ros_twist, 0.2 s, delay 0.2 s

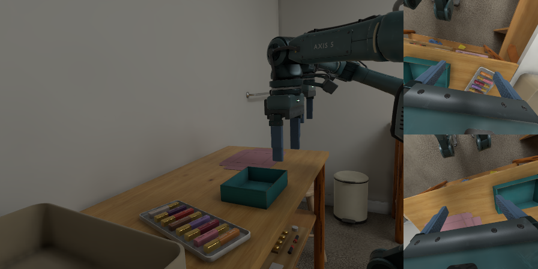R 416 -9 1001, 0 0 -100, 0 100 0, 110. L 355 395 977, 0 0 -100, 0 100 0, 110. Base. Camera 171 977 1113, 57 -81 -15, -82 -57 -7

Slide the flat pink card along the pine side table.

right_twist: {linear: {x: 0.000, y: 0.000, z: 0.000}, angular: {x: 0.00, y: 0.00, z: 0.00}}
right_gripper: {position: 0.110}
left_twist: {linear: {x: 0.000, y: 0.000, z: 0.000}, angular: {x: 0.00, y: 0.00, z: 0.00}}
left_gripper: {position: 0.110}
cmd_vel: {linear: {x: 0.101, y: -0.158}, angular: {z: 0.08}}
